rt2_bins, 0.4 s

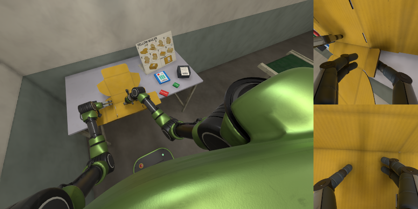R 633 -24 21, 42 0 -91, 10 -99 5, 66, tips 0 -40 145, 12 43 147, -12 43 145. L 665 156 63, 41 -62 -68, 43 78 -46, 35, tips 0 26 144, 12 -26 146, -12 -26 146. Base. Camera 91 -27 821, 45 -21 -87, -42 -91 0

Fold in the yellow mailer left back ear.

0 128 128 128 128 128 128 114 128 128 128 128 128 128 128 128 128 127 124 128 137 141 151 183 128 129 128 128 128 128 128 128 128 128 128 128
